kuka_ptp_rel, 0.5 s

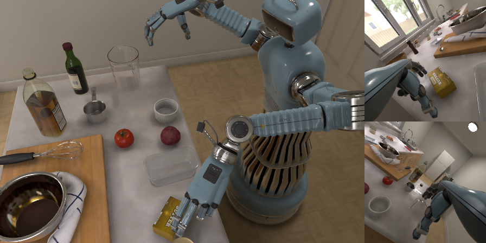R joints 120 56 -40 101 72 -114 62, 560 -71 243, 0 -1 -100, 100 0 0, 108, tips 16 23 126, 25 155 127, 7 155 127, -11 156 122, -28 156 103. L joints -11 130 22 90 82 -55 77, 626 480 68, 8 -9 -99, -70 -71 0, 108, tips 16 -23 126, 26 -155 127, 6 -155 127, -9 -63 72, -21 -61 63. Torso joints 207. Camera 737 826 778, -17 -67 -72, -97 24 0

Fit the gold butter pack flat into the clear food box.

L: PTP_REL {A1 -6.63, A2 6.05, A3 2.25, A4 -6.27, A5 4.62, A6 2.09, A7 -1.73}
